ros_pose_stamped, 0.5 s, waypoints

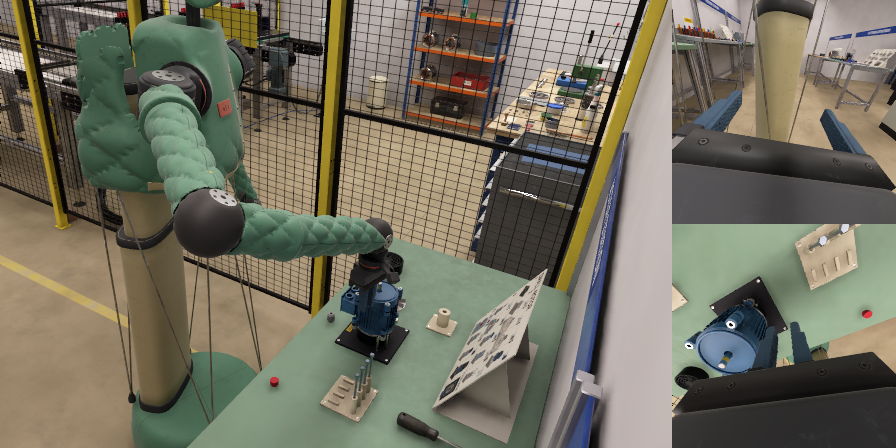R 626 -325 204, -1 0 -100, -55 -84 0, 19. L -27 353 -4, -38 -92 4, -92 37 -10, 110. Base. Camera 656 -1449 1036, -10 88 -47, 99 15 7
right_pose: {position: {x: 0.6260, y: -0.3251, z: 0.2041}, orientation: {x: 0.959, y: -0.284, z: -0.003, w: 0.000}}
right_gripper: {position: 0.0193}
left_pose: {position: {x: -0.0270, y: 0.3534, z: -0.0036}, orientation: {x: 0.356, y: -0.596, z: 0.432, w: 0.576}}
left_gripper: {position: 0.1100}
base: {forward: 0.0000, left: 0.0000, turn_left: 0.000}

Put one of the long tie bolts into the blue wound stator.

right_pose: {position: {x: 0.6449, y: -0.3845, z: 0.1908}, orientation: {x: 0.795, y: -0.606, z: 0.000, w: 0.001}}
right_gripper: {position: 0.0223}
left_pose: {position: {x: -0.0271, y: 0.3534, z: -0.0038}, orientation: {x: 0.356, y: -0.596, z: 0.432, w: 0.576}}
